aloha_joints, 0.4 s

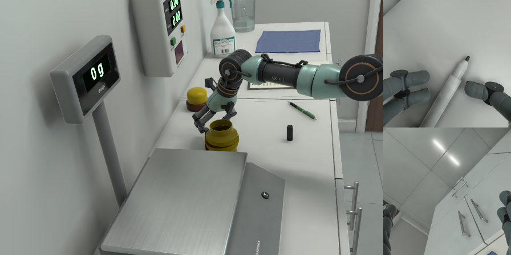R joints 57 0 59 0 -116 -90, 657 -237 144, 0 0 -100, 0 100 0, 126, tips 0 -75 146, 12 74 147, -12 74 147. L joints 48 31 40 19 -66 67, 678 577 25, 39 18 -90, 4 -98 -17, 38, tips 0 28 130, 12 -27 131, -12 -27 131. Torso joints 749. Camera -214 1089 653, 77 -38 -52, -51 -85 -12
[0.843, 0.535, 0.690, 0.339, -1.157, 1.176, 0.30, 0.000, 0.028, 0.130, 0.012, -0.027, 0.131, -0.012, -0.027, 0.131, 1.000, -0.001, 1.024, -0.002, -2.022, -1.571, 1.00, 0.000, -0.075, 0.146, 0.012, 0.074, 0.147, -0.012, 0.074, 0.147, 0.749]

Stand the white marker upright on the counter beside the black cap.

[0.851, 0.529, 0.645, 0.341, -1.122, 1.157, 0.30, 0.000, 0.028, 0.129, 0.012, -0.027, 0.131, -0.012, -0.027, 0.130, 1.000, -0.001, 1.024, -0.002, -2.022, -1.571, 1.00, 0.000, -0.075, 0.146, 0.012, 0.074, 0.147, -0.012, 0.074, 0.147, 0.749]
